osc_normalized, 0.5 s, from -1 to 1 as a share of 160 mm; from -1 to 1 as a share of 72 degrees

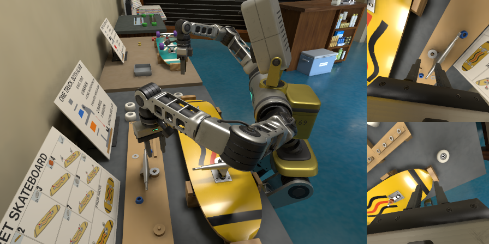R 429 -244 203, 0 6 -100, -1 -100 -6, 31. L 436 309 140, -1 -6 -100, 83 56 -4, 36. Base. Camera 255 874 645, 13 -82 -56, -99 -15 -1

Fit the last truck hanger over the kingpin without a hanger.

[0.218, -0.195, -0.008, -0.038, 0.002, 0.000, 0.44, 0.202, 0.083, -0.110, 0.040, -0.006, -0.189, 0.34, 0.000, 0.000, 0.000]
